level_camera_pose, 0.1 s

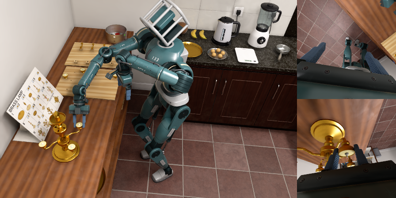R -354 1249 1087, 0 83 -55, 100 -1 -3, 40. L -87 964 1088, 0 100 0, -41 0 91, 110. Base. Camera 1407, 3 68 73, 100 -4 0
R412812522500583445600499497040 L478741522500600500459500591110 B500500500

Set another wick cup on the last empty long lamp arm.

R412812522500583445600499497054
